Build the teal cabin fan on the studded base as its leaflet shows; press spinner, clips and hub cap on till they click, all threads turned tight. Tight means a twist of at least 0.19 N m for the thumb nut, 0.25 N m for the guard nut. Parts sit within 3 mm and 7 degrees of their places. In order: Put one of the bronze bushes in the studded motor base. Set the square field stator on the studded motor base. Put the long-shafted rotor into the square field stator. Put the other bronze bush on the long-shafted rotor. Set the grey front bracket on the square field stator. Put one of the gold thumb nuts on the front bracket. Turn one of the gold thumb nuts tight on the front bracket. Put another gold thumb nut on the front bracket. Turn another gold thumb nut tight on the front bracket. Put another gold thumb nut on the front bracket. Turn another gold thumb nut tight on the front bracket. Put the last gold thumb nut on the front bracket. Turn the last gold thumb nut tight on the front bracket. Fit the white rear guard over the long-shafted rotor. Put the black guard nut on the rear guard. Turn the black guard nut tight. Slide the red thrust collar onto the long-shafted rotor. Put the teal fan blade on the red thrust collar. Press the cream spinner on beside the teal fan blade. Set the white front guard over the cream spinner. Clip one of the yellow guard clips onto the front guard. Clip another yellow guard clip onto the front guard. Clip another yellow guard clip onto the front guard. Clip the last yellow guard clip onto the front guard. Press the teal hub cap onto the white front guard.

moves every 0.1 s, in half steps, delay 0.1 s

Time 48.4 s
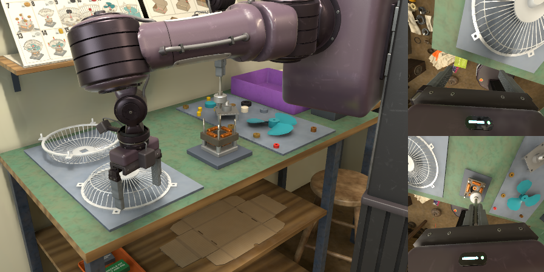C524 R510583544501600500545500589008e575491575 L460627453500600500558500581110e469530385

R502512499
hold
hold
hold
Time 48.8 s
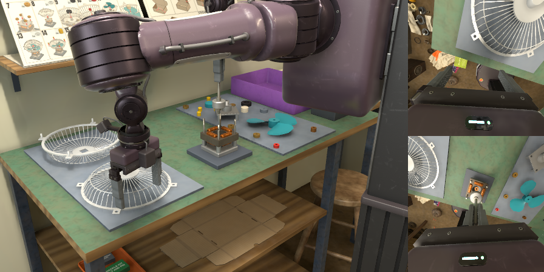C524 R509586543500600500546500589008e573492575 L461627453500600500558500581110e469530385

hold
hold
R504498501
R505498504
hold
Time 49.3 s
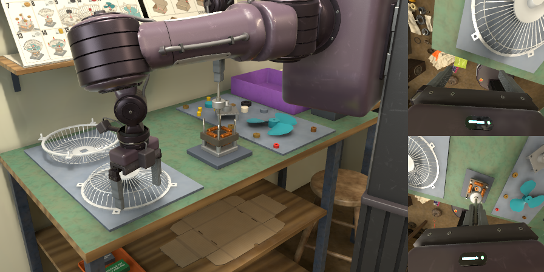C524 R509586543500600500545500589008e573492575 L460627453500600500558500581110e469530385

hold
hold
R504508499
R506524500
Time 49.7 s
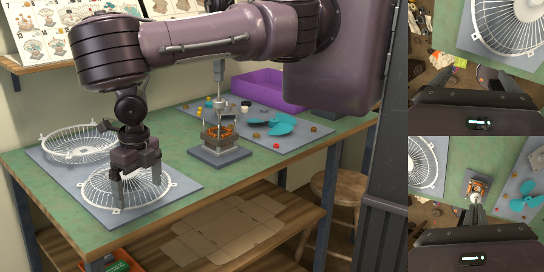C524 R509586544500600500545500589008e573492576 L461627453500600500558500581110e469530385

R506542502
R504558501
R504564501e477528502
R504560499e477524500
